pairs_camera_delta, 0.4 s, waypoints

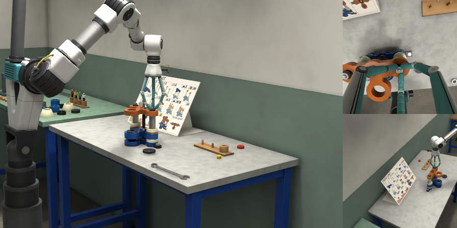R -85 -31 2383, -2 98 21, 0 21 -98, 12, tips 0 -12 198, 10 2 198, -11 10 199. Base. Camera 644, 1 -98 -21

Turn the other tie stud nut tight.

position x=-1 y=-8 z=-2 rotation rx=-0.1 ry=-0.2 rz=-0.1 grip=+7 thumb thumb_x=+0 thumb_y=-3 thumb_z=+0 index index_x=+3 index_y=+1 index_z=+0 middle middle_x=-3 middle_y=+2 middle_z=+0 | base forward=+0 left=+0 turn_left=+0.0
